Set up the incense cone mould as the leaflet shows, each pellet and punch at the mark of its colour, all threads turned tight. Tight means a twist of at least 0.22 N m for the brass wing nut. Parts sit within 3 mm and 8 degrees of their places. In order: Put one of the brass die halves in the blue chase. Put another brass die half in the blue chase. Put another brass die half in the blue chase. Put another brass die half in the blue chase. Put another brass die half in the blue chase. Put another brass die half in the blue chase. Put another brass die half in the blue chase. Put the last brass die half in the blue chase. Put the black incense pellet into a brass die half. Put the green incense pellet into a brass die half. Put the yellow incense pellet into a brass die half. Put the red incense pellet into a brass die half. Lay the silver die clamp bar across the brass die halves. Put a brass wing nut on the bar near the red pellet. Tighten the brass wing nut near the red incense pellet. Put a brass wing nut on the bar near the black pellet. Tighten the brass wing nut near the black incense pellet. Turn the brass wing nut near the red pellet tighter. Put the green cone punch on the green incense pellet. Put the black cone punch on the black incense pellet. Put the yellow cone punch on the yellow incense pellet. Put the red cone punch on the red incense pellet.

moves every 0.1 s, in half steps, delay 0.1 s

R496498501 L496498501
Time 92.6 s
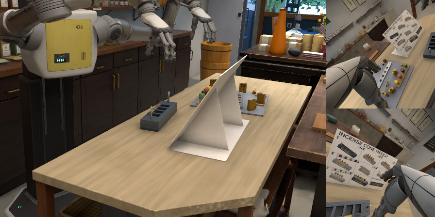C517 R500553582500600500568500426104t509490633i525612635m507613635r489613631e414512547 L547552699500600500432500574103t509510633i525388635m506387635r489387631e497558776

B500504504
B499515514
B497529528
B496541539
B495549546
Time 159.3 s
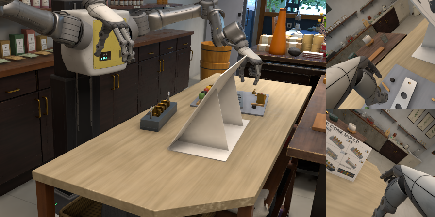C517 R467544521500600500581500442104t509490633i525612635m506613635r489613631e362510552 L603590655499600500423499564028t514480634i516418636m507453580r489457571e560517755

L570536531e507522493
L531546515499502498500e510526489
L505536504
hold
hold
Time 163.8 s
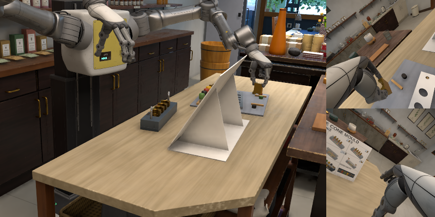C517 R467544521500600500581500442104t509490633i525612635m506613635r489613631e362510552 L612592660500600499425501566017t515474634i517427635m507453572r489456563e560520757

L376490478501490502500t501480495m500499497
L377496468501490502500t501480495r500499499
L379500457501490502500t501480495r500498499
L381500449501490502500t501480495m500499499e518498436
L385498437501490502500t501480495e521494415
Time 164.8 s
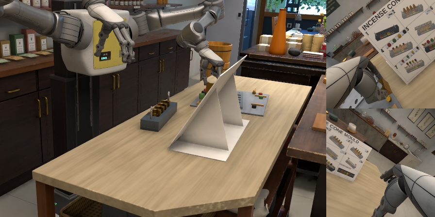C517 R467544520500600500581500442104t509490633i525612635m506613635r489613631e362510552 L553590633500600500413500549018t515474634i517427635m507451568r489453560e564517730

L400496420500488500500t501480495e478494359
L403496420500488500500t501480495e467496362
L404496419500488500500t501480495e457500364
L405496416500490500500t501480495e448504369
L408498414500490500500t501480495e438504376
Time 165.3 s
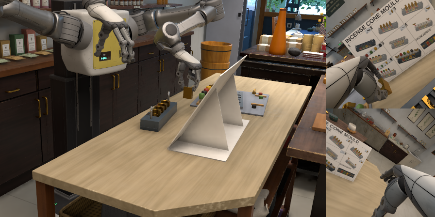C517 R467544520500600500581500442104t509490633i525612635m506613635r489613631e362510552 L528590611500600500408500539018t515474634i517427635m507451568r489453560e558516694

L409496411498490501500t501480495e430506381
L411496410498492501500t501480495e424508390
L414496413498492501500t501480495e420512399
L422504417500492500500t501480495e417514409
L434510428499494498500t501480495
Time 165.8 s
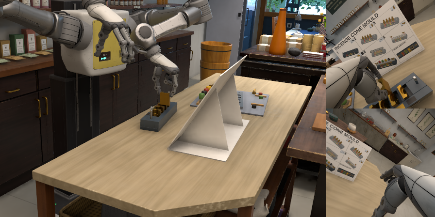C517 R466544520500600500581500442104t509490633i525612635m506613635r489613631e362510552 L505590587499600501405499531018t515474634i517427635m507451568r489453560e539517664

L459524455497498499500t501480495
L482534483t501480495i503519495
L499524498t501480495
L502508503t501480495
Lt501480495
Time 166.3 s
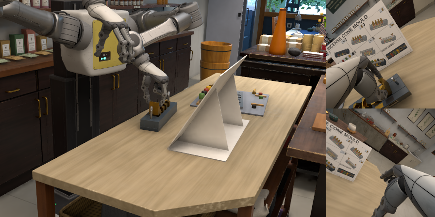C517 R467544521500600500581500442104t509490633i525612635m506613635r489613631e363510552 L497596578500600500404500529018t515474634i518427636m507451568r489453560e528523653

Lt501481495
L499496503t501481495
Lt501482495i501518494
L501496504t501481495
L502496506t501481495i502518495
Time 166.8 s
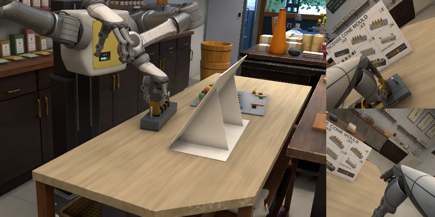C517 R466544520500600500581500442104t509490633i525612635m506613635r489613631e363510552 L497597578500600500404500529018t515474634i516428635m507451568r489453560e529523653

Lt501480495i503518495
Lt501480495
Lt501480495
Lt501480495
L499496503t501480495
Lt501480495
Lt501480495
Lt501480495
Lt501480495
L499498503t501480495
L499502506499498498500t501480495
L498506508t501481495
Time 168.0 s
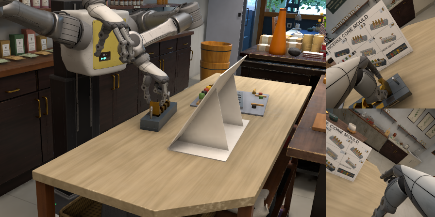C517 R467544521500600500581500442104t509490633i525612635m506613635r489613631e363510552 L498597579500600500404500529018t515474634i517427636m507451568r489453560e529523653

L498508508t501481495
L499508506t501480495
L498508504t501480495
L499508503t501480495
L499510503t501480495
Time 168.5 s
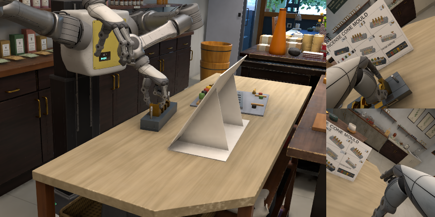C517 R467544521500600500581500442104t509490633i525612635m506613635r489613631e363510552 L497599580500600500404500528018t515474634i517427636m507451568r489453560e529524653

L499510503t501480495
L499508503t501481495
L499508503t500481495
L499510503t500481495
L499510503t501480495
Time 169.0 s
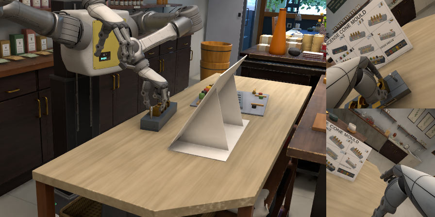C517 R467544521500600500581500442104t509490633i525612635m506613635r489613631e363510552 L497602580500600500404500528018t515474634i517427636m507451568r489453560e529527652

L499508503t501480495
L499508503t500480495
L499506503t500480495
Lt500481495
Lt500481495
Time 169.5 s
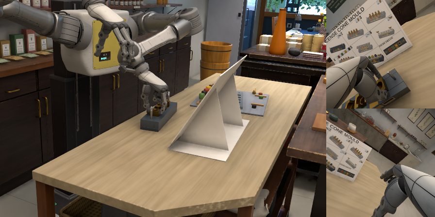C517 R467544521500600500581500442104t509490633i525612635m506613635r489613631e363510552 L497605580500600500404500528018t515474634i516427636m507451568r489453560e529529652

Lt500481495
Lt500481495
Lt500480495
Lt500480495
L497496502t500480495
Lt500481495
Lt500481495
Lt500482495
Lt500482495
L498498501t500488497i502512497
Lt500497500i500503500
Lt500501500i500499500
hold
Lt500501500i500500499
Li500499500
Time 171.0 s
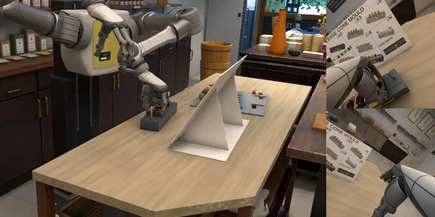C517 R466544520500600500581500442104t509490633i525612635m506613635r489613631e362510552 L497605579500600500404500528021t514475634i516425636m507451568r489453560e528529652

Lt499503500i500497500
Lt499506500i500493500m500501505r500502504
Lt499504500i500494500m500501506r500501505
Li500497500m500500506r500501506
Lm500500506r500501506
Lm499500506r500501505
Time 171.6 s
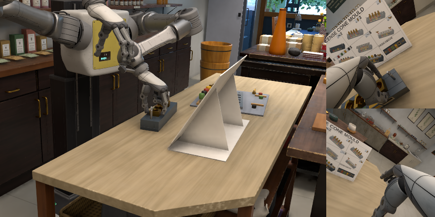C517 R466544521500600500581500442104t509490633i525612635m506613635r489613631e363510552 L497605579500600500404500528029t513480634i516418636m507452573r489454565e528529652

L501492504m499501505r500502504
L502470506e499480503
L512450511m500500501e508466512
L540440529500498500500e532460534
L568444549500496500500e552462554
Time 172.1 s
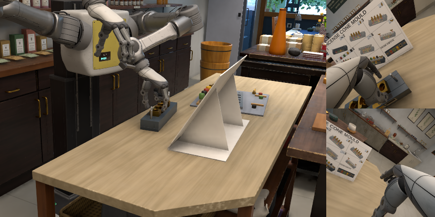C517 R467544520500600500581500442104t509490633i525612635m506613635r489613631e363510552 L498600580500600499404501528028t513480634i516418636m506453580r489457571e529525653

L589460564e569474572
L600480573500496500500e573484583
L605494580e571492590
L601498582501496502500e565492596
L599500586503494501500
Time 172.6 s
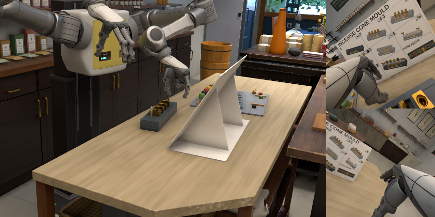C517 R467544521500600500581500442104t509490633i525612635m506613635r489613631e363510552 L521592596500600499403501526028t513480634i516418636m506453580r489457571e547518673

L596498588502494499500
L595498591500494500500
L592498593500494500500e539500608
L589500597502494499500e532496611
L585498597502494499500e524494613
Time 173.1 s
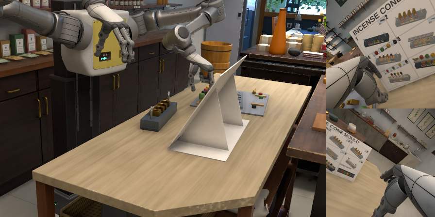C517 R467544521500600500581500442104t509490633i525612635m506613635r489613631e362510552 L546592619500600499402500521028t513480634i516418636m506453580r489457571e560517702

L583500601e516500616
L581500602500494500500e509498620
L578500605500494500500
L573498608500494500500
L565498615
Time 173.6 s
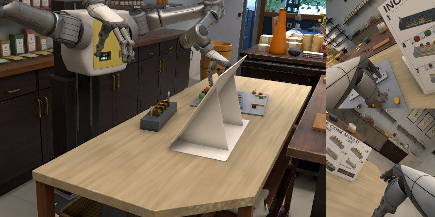C517 R467544521500600500581500442104t509490633i525612635m506613635r489613631e362510552 L567592644500600499401500516028t513480634i516418636m506453580r489457571e564516733

L556498619502496499500e475498619
L537500624502494499500e465492616
L522500626500494500500
L507500629500496500500
L498500618501496502500
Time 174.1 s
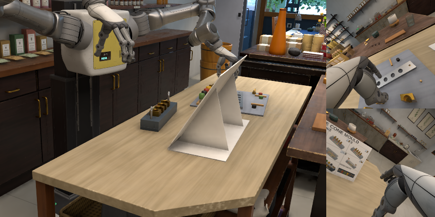C517 R467544521500600500581500442104t509490633i525612635m506613635r489613631e362510552 L580592675500600500401500512028t513480634i516418636m506453580r489457571e556516765

L492502579
L494502542
L496504524
L495504522
L494502523500498500500e488494515
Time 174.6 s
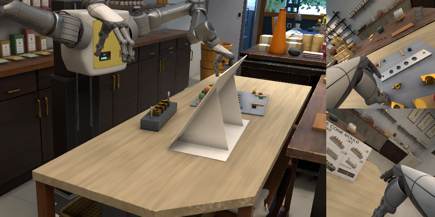C517 R467544521500600500581500442104t509490633i525612635m506613635r489613631e363510552 L579593694499600500401499511028t513480634i516418636m506453580r489457571e546516783

L493502526e486486511
L494502523e486472504
L495502522e484456498
L495508522e486456497
L495524522e494486499
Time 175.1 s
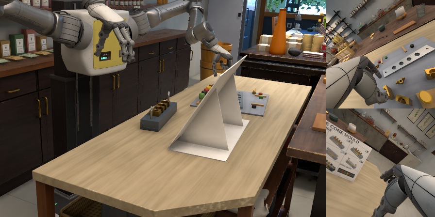C517 R467544521500600500581500442104t509490633i525612635m506613635r489613631e363510552 L578594700500600500400500510028t513480634i516418636m506453580r489457571e542511786

L495530518e503508501
L498520511
hold
hold
hold
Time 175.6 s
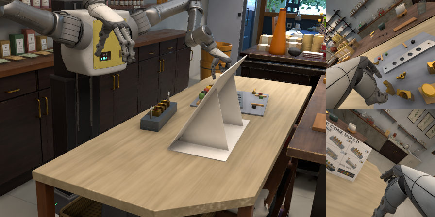C517 R467544521500600500581500442104t509490633i525612635m506613635r489613631e363510552 L577599703499600500400499510028t513480634i516418636m506453580r489457571e541510786

hold
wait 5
L500508500
L502516499
L502526499e515516490
L500530500e516524495
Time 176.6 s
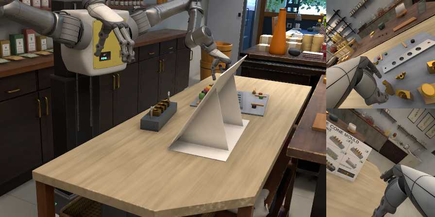C517 R467544521500600500581500442104t509490633i525612635m506613635r489613631e363510552 L577600702500600500400500510028t513480634i516418636m506453580r489457571e542510785

L499528503e513522494
L499520503e510514493
L498510501
hold
hold
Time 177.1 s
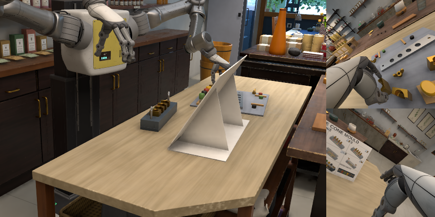C517 R467544521500600500581500442104t509490633i525612635m506613635r489613631e362510552 L578607702499600500400499510028t513480634i516418636m506453580r489457571e544515784

hold
Lt501496500i500505500
Lt501494500i500506500
Li500506500
Lt501495500i500506500
Lt501496500i500505500
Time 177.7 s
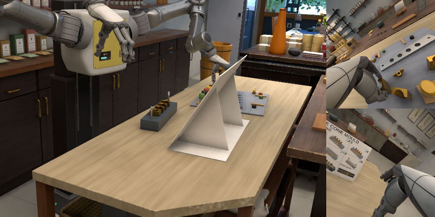C517 R467544521500600500581500442104t509490633i525612635m506613635r489613631e362510552 L578607702499600500400499510021t514475634i516423636m507453580r489457571e544515784

Lt500499499i500503499
Lt501492498i501509498m500500499r500500499
Lt501485496i502516495m500500496r500500497
Lt501481495i502519494
Lt501481496i502518495m500500497r500500497
L498484501t501481495m500500497r500500497
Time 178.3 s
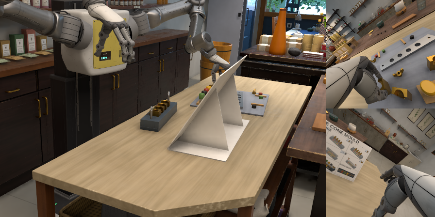C517 R467544521500600500581500442104t509490633i525612635m506613635r489613631e362510552 L578607702499600500400499510017t515474634i516427635m507453576r489457568e544515784

L498462501t502481495m500500497r500500497
L498436487t501481495m500500497r500499497
L499416465500502500500t501482495i503518495m500500497r500499497
L496424431500504500500t501482496m500500497r500499497
L491456398502504499500t501482496m500500497r500499497e550466405
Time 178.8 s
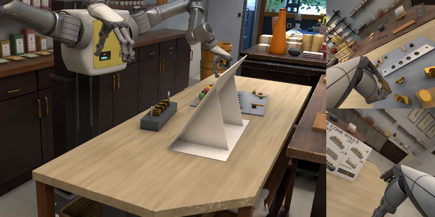C517 R467544521500600500581500442104t509490633i525612635m506613635r489613631e362510552 L578593698499600500401499511017t515473634i517427635m507453572r489456563e542511785

L480484377502504499500t501482496m500499497e565468372
L469494372500504500500t501482495r500499499e558474362
L455494376499506498500t501482495r500498499e546478362
L441496383499506498500t501482495e534482361
L431496390500506500500t501482495e523486363
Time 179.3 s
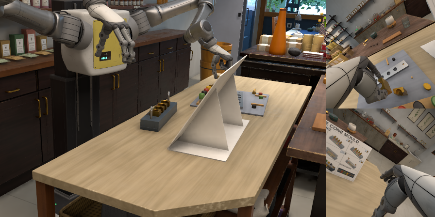C517 R467544521500600500581500442104t509490633i525612635m506613635r489613631e363510552 L570590666500600500401500515017t515473634i517427635m507452568r489454560e556504755

L426496393500506500500t501482495e514488367
L422496395498506501500t501482495e503490369
L420498399497506499500t501482495e494492370
L417498401497508499500t501482495e484492372
L413496404498508501500t501482495e475496373
